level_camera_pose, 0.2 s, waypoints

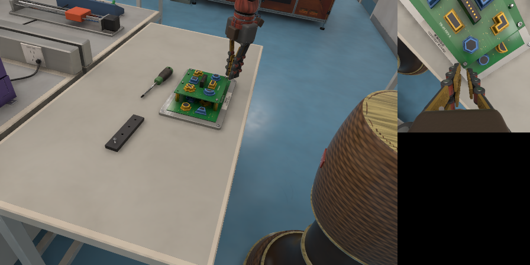R 167 458 878, -1 100 0, -65 -1 76, 13. Camera 531, 7 65 76, 99 -11 0
R542615470499600500435499576013

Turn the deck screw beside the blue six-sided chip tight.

R540615471500600500435500576013
